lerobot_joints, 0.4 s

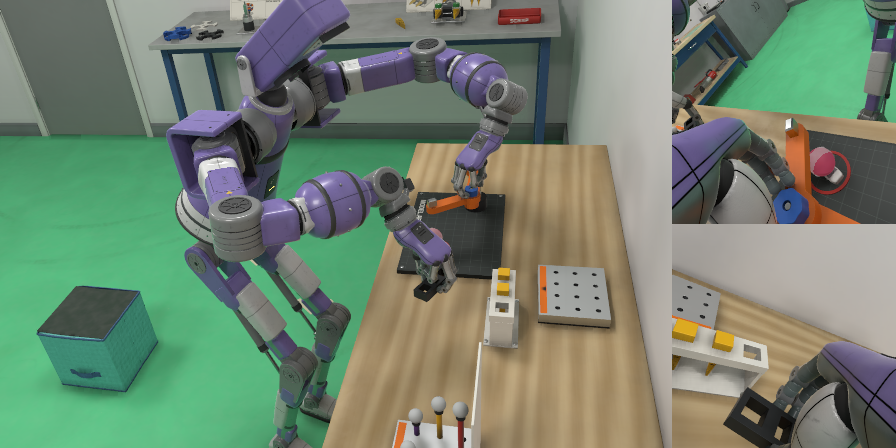R joints 122 51 -98 114 -126 77 -99, 553 -182 141, 0 0 -100, 98 -21 0, 26, tips 16 25 124, 24 67 125, 6 67 125, -10 43 56. L joints 125 41 -99 79 129 -81 -80, 515 148 165, 1 6 -100, 40 91 6, 39, tips 15 -20 124, 24 -74 125, 7 -74 125, -10 -40 65. Torso joints 409. Base. Camera 957 -1116 970, -46 70 -55, 87 48 -12
{"right_j1.pos": 121.9, "right_j2.pos": 50.7, "right_j3.pos": -97.8, "right_j4.pos": 113.7, "right_j5.pos": -126.5, "right_j6.pos": 76.8, "right_j7.pos": -98.7, "right_grip.pos": 27, "right_thumb_x.pos": 16.0, "right_thumb_y.pos": 25.5, "right_thumb_z.pos": 124.4, "right_index_x.pos": 24.4, "right_index_y.pos": 66.8, "right_index_z.pos": 125.4, "right_middle_x.pos": 6.2, "right_middle_y.pos": 66.8, "right_middle_z.pos": 125.2, "right_ring_x.pos": -10.3, "right_ring_y.pos": 43.3, "right_ring_z.pos": 55.8, "left_j1.pos": 124.9, "left_j2.pos": 41.3, "left_j3.pos": -98.6, "left_j4.pos": 78.9, "left_j5.pos": 129.1, "left_j6.pos": -80.9, "left_j7.pos": -79.9, "left_grip.pos": 41, "left_thumb_x.pos": 14.9, "left_thumb_y.pos": -19.7, "left_thumb_z.pos": 124.1, "left_index_x.pos": 24.1, "left_index_y.pos": -73.6, "left_index_z.pos": 125.5, "left_middle_x.pos": 6.7, "left_middle_y.pos": -74.4, "left_middle_z.pos": 124.7, "left_ring_x.pos": -10.0, "left_ring_y.pos": -40.0, "left_ring_z.pos": 65.2, "t1.pos": 408.9, "forward.pos": 0.0, "left.pos": 0.0, "turn_left.pos": 0.0}

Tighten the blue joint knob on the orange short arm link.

{"right_j1.pos": 122.1, "right_j2.pos": 50.7, "right_j3.pos": -97.7, "right_j4.pos": 113.8, "right_j5.pos": -126.3, "right_j6.pos": 76.9, "right_j7.pos": -98.8, "right_grip.pos": 12, "right_thumb_x.pos": 17.0, "right_thumb_y.pos": 51.5, "right_thumb_z.pos": 116.4, "right_index_x.pos": 22.5, "right_index_y.pos": 53.7, "right_index_z.pos": 121.5, "right_middle_x.pos": 5.9, "right_middle_y.pos": 54.9, "right_middle_z.pos": 120.2, "right_ring_x.pos": -10.3, "right_ring_y.pos": 43.3, "right_ring_z.pos": 55.8, "left_j1.pos": 133.8, "left_j2.pos": 54.6, "left_j3.pos": -107.9, "left_j4.pos": 103.4, "left_j5.pos": 110.5, "left_j6.pos": -50.3, "left_j7.pos": -25.5, "left_grip.pos": 41, "left_thumb_x.pos": 15.0, "left_thumb_y.pos": -19.3, "left_thumb_z.pos": 124.1, "left_index_x.pos": 24.6, "left_index_y.pos": -74.3, "left_index_z.pos": 125.4, "left_middle_x.pos": 6.7, "left_middle_y.pos": -74.8, "left_middle_z.pos": 124.7, "left_ring_x.pos": -10.0, "left_ring_y.pos": -40.0, "left_ring_z.pos": 65.7, "t1.pos": 408.0, "forward.pos": -0.1, "left.pos": -0.3, "turn_left.pos": 0.0}
